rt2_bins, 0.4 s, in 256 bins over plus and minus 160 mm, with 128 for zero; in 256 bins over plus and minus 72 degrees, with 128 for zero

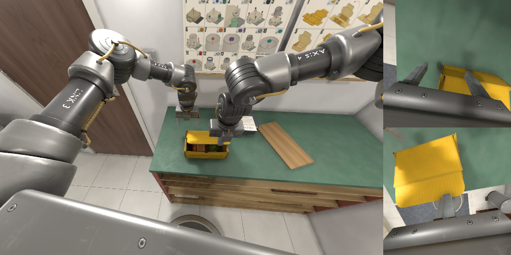R 453 -44 191, 7 1 -100, 15 -99 0, 0. L 608 128 97, 3 0 -100, 15 -99 0, 90. Base. Camera 143 16 627, 64 12 -76, 19 -98 0

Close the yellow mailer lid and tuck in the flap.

0 123 127 120 128 128 128 255 137 69 91 128 130 128 47 128 128 128
